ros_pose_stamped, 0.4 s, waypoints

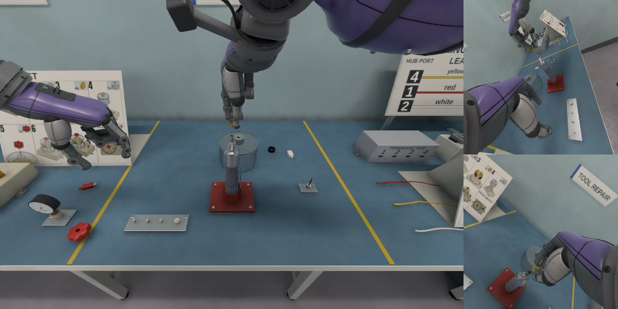R 507 -5 258, 0 0 -100, 99 17 0, 14, tips 15 30 125, 24 59 125, 6 59 125, -10 41 59. L 451 235 203, 0 1 -100, -49 87 0, 32, tips 15 -14 124, 15 -79 126, 6 -44 74, -10 -40 65. Base. Head 0 40. Camera 202 0 420, 77 0 -64, 0 -100 0
right_pose: {position: {x: 0.5070, y: -0.0047, z: 0.2576}, orientation: {x: 0.645, y: 0.764, z: 0.000, w: 0.000}}
right_gripper: {position: 0.0141}
right_thumb: {thumb_x: 0.0151, thumb_y: 0.0302, thumb_z: 0.1246}
right_index: {index_x: 0.0239, index_y: 0.0594, index_z: 0.1254}
right_middle: {middle_x: 0.0065, middle_y: 0.0593, middle_z: 0.1255}
right_ring: {ring_x: -0.0100, ring_y: 0.0413, ring_z: 0.0595}
left_pose: {position: {x: 0.4506, y: 0.2353, z: 0.2027}, orientation: {x: -0.254, y: 0.967, z: 0.003, w: 0.001}}
left_gripper: {position: 0.0320}
left_thumb: {thumb_x: 0.0147, thumb_y: -0.0143, thumb_z: 0.1244}
left_index: {index_x: 0.0150, index_y: -0.0791, index_z: 0.1256}
left_middle: {middle_x: 0.0060, middle_y: -0.0435, middle_z: 0.0743}
left_ring: {ring_x: -0.0098, ring_y: -0.0401, ring_z: 0.0655}
base: {forward: 0.0000, left: 0.0000, turn_left: 0.000}
head: {pan: 0.002, tilt: 0.699}

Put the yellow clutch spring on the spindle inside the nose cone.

right_pose: {position: {x: 0.5068, y: -0.0002, z: 0.2359}, orientation: {x: 0.645, y: 0.764, z: 0.000, w: 0.000}}
right_gripper: {position: 0.0006}
right_thumb: {thumb_x: 0.0151, thumb_y: 0.0364, thumb_z: 0.1228}
right_index: {index_x: 0.0232, index_y: 0.0558, index_z: 0.1243}
right_middle: {middle_x: 0.0064, middle_y: 0.0568, middle_z: 0.1245}
right_ring: {ring_x: -0.0100, ring_y: 0.0413, ring_z: 0.0602}
left_pose: {position: {x: 0.4503, y: 0.2353, z: 0.2029}, orientation: {x: -0.254, y: 0.967, z: 0.003, w: 0.001}}
left_gripper: {position: 0.0321}
left_thumb: {thumb_x: 0.0144, thumb_y: -0.0146, thumb_z: 0.1245}
left_index: {index_x: 0.0148, index_y: -0.0792, index_z: 0.1256}
left_middle: {middle_x: 0.0060, middle_y: -0.0435, middle_z: 0.0744}
left_ring: {ring_x: -0.0098, ring_y: -0.0401, ring_z: 0.0656}
base: {forward: -0.0003, left: -0.0001, turn_left: 0.000}
head: {pan: 0.000, tilt: 0.699}
